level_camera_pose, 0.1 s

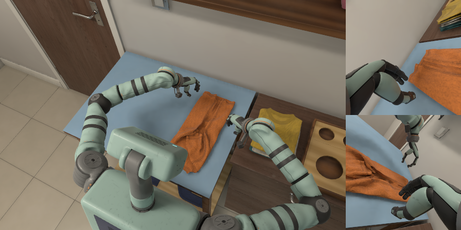R 149 1023 592, -12 98 15, -45 -19 87, 28, tips 13 19 104, 17 60 105, 4 60 105. L -7 1033 802, 15 99 -3, -80 10 -60, 28, tips 13 -19 105, 18 -60 106, 3 -60 106. Base. Camera 1125, -8 83 55, 100 10 0
R537756398488598515455481587028t500500500i500500500m500500500 L498758450515599497420510440028t500500500i500500500m500500500 B500500500

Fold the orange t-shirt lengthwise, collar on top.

R539756404490599514466484593029i500501500 L500759452513599496422508437028
